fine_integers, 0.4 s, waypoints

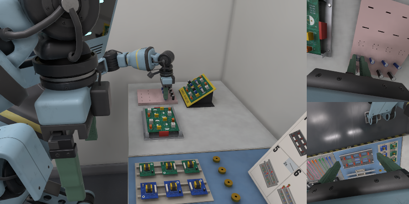R 317 -385 347, 0 0 -100, 0 100 0, 110. L 564 423 38, 1 0 -100, 0 100 0, 11. Base. Camera 392 -643 570, 9 88 -47, 100 -10 1
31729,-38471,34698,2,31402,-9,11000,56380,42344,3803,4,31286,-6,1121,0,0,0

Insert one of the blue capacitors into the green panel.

31727,-38473,34699,2,31402,-9,11000,56209,41506,7099,-1583,31280,-121,616,-9,-7,-1
